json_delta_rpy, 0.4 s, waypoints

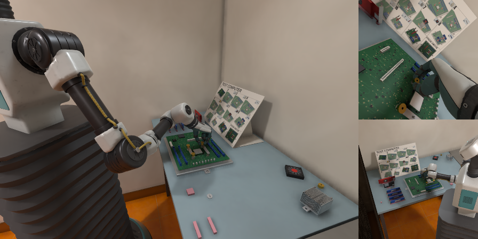R 416 -448 56, 3 -1 -100, 77 -64 3, 8, tips 15 35 124, 24 58 126, 6 58 125, -10 41 57, -21 41 52. Base. Camera -276 -680 510, 81 42 -41, 43 -90 -6

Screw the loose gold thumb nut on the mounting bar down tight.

{"arm": {"position": {"x": 0.9, "y": 0.1, "z": 1.1}, "rotation": {"roll": -0.7, "pitch": 0.5, "yaw": -51.5}, "grip": 0.00, "thumb": {"thumb_x": 2.3, "thumb_y": 13.1, "thumb_z": -5.0}, "index": {"index_x": -2.2, "index_y": -9.9, "index_z": -3.7}, "middle": {"middle_x": -0.1, "middle_y": -7.0, "middle_z": -3.2}, "ring": {"ring_x": -0.8, "ring_y": 0.7, "ring_z": -0.5}, "little": {"little_x": -0.2, "little_y": 1.5, "little_z": -1.3}}}
